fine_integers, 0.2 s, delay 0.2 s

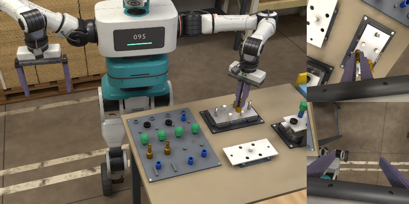R 370 -348 256, 0 0 -100, 0 -100 0, 128. L 366 374 102, 1 -1 -100, -74 -67 0, 11. Base. Camera 1365 -159 991, -76 14 -64, 17 99 1
36973,-34821,25580,-31395,-7,6,12800,36584,37373,10207,28703,-12740,150,1070,0,0,0

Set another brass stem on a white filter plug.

36983,-34832,25570,-31410,-7,4,12800,35552,39736,9328,28750,-12742,69,0,-5,-7,0
